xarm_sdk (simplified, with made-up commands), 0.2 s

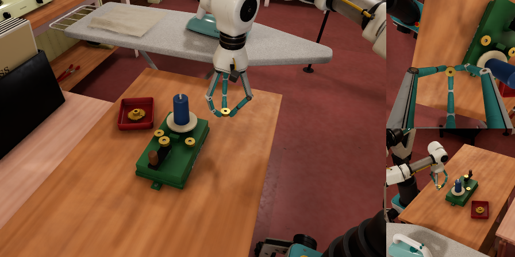R 462 -132 98, 0 1 -100, 100 -7 0, 22, tips 0 -18 198, 15 9 199, -14 9 199. Camera 286 424 598, 32 -64 -70, -90 -44 -1
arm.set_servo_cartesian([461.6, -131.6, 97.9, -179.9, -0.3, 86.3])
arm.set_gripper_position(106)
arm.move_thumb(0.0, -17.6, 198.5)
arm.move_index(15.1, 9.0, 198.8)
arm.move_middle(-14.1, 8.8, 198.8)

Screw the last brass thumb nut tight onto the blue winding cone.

arm.set_servo_cartesian([492.2, -113.7, 142.0, -180.1, 0.1, 98.3])
arm.set_gripper_position(32)
arm.move_thumb(0.0, -8.1, 195.7)
arm.move_index(3.5, 1.8, 194.8)
arm.move_middle(-3.3, 1.6, 194.8)
